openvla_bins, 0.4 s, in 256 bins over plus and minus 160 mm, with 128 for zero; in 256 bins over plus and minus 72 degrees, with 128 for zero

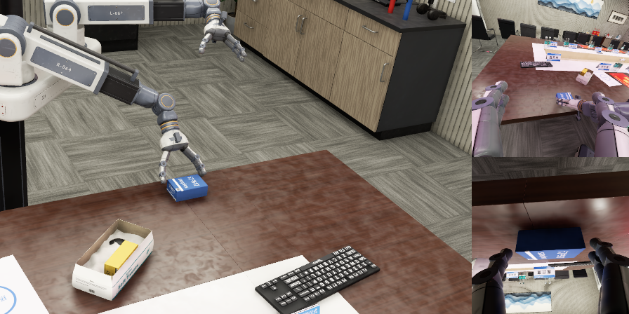R -172 58 2041, 28 94 -18, 86 -16 48, 122, tips 0 -70 147, 12 69 148, -12 69 148. L -46 -354 2145, 18 77 -61, -93 -7 -36, 126, tips 0 75 145, 12 -74 147, -12 -74 147. Camera 1119, 12 -86 -49

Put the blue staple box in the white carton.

129 146 131 128 128 128 254 128 123 126 128 131 126 128 131 126 128 128 128 128 128 128 255 128 128 128 128 128 128 128 128 128
